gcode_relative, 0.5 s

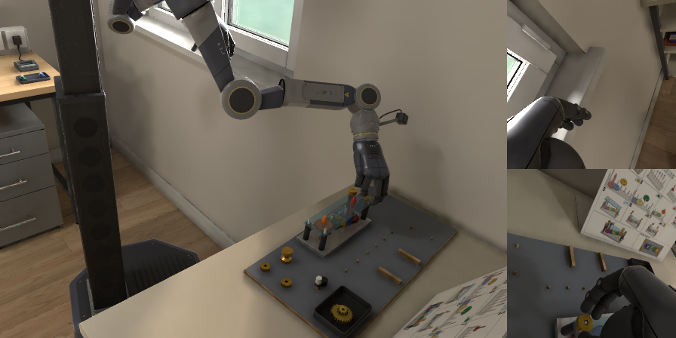R 488 -505 92, 0 0 -100, -23 -97 0, 19, tips 12 30 124, 24 64 125, 6 64 124, -10 43 56, -22 42 51. L 315 178 253, -16 6 -98, -92 34 17, 96, tips 15 12 123, 21 -106 124, 4 -106 125, -13 -107 122, -28 -104 102. Base. Camera -163 -1141 671, 39 76 -53, 91 -41 8

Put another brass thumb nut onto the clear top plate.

T1 G91 G1 X-62.8 Y-13.4 Z24.7 A0.0 B0.0 C5.3 S24.8
T1 M100 (thumb) 2.0 -2.9 1.0
T1 M100 (index) -0.1 2.8 1.0
T1 M100 (middle) 0.0 3.1 1.0
T1 M100 (ring) 0.4 -2.6 8.1
T1 M100 (little) -1.0 -0.7 4.6
